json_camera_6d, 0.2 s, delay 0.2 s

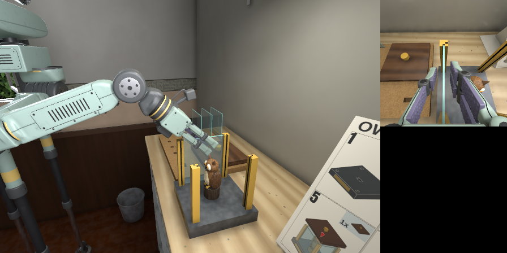R 43 46 522, 71 56 43, 28 33 -90, 26. Base. Camera 378, -1 -94 -35
{"arm": {"position": [0.043, 0.046, 0.522], "rotation": [0.645, -0.760, -0.084, 0.277, 0.334, -0.901], "gripper": 0.026}, "base": [0.000, 0.000, 0.000]}

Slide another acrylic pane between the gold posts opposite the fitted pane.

{"arm": {"position": [0.048, 0.002, 0.507], "rotation": [0.626, -0.779, -0.031, 0.359, 0.324, -0.875], "gripper": 0.026}, "base": [0.000, 0.000, 0.000]}
